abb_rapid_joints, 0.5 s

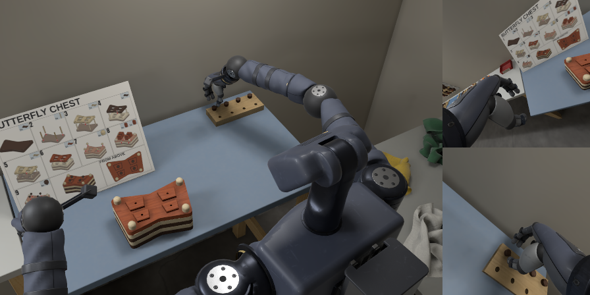R joints 93 22 -106 39 92 -47 20, 789 -254 71, 0 1 -100, 100 1 0, 31, tips 15 24 124, 24 70 125, 6 70 125, -10 40 66, -22 39 60. L joints 87 95 -56 117 87 -85 28, 420 450 252, 0 0 -100, -100 -10 0, 50, tips 15 -14 124, 23 -79 126, 6 -80 125, -10 -41 66, -21 -39 59. Torso joints 668. Base. Camera -297 500 1147, 57 -42 -71, -58 -81 1
T_ROB_R: MoveAbsJ [93.1,22.4,-106.5,38.7,92.2,-47.3,20.1], vmax, fine, tool0;
T_ROB_R: g_MoveTo 30.6;
T_ROB_R: Set_thumb [15.2,24.1,124.1];
T_ROB_R: Set_index [23.9,69.8,125.4];
T_ROB_R: Set_middle [6.1,69.6,125.0];
T_ROB_R: Set_ring [-10.3,40.1,65.9];
T_ROB_R: Set_little [-21.7,39.4,59.8];
T_ROB_L: MoveAbsJ [87.2,94.6,-56.2,116.5,86.9,-84.9,27.7], vmax, fine, tool0;
T_ROB_L: g_MoveTo 50.0;
T_ROB_L: Set_thumb [15.0,-14.4,124.3];
T_ROB_L: Set_index [23.4,-79.0,125.5];
T_ROB_L: Set_middle [5.9,-79.7,125.0];
T_ROB_L: Set_ring [-10.1,-40.7,65.9];
T_ROB_L: Set_little [-21.2,-39.5,59.1];
Set_torso [668.4];
Set_base [0.0,0.0,0.0];

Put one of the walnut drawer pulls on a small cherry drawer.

T_ROB_R: MoveAbsJ [91.0,22.2,-106.6,38.6,90.7,-45.1,20.9], vmax, fine, tool0;
T_ROB_R: g_MoveTo 31.0;
T_ROB_R: Set_thumb [15.1,24.3,124.0];
T_ROB_R: Set_index [23.5,70.6,125.4];
T_ROB_R: Set_middle [6.1,70.0,125.1];
T_ROB_R: Set_ring [-10.1,40.2,65.7];
T_ROB_R: Set_little [-21.4,39.2,59.9];
T_ROB_L: g_MoveTo 49.9;
T_ROB_L: Set_thumb [14.9,-14.7,124.3];
T_ROB_L: Set_index [23.4,-79.2,125.5];
T_ROB_L: Set_middle [5.9,-79.8,124.9];
T_ROB_L: Set_ring [-10.2,-40.7,65.9];
T_ROB_L: Set_little [-20.9,-39.7,59.2];
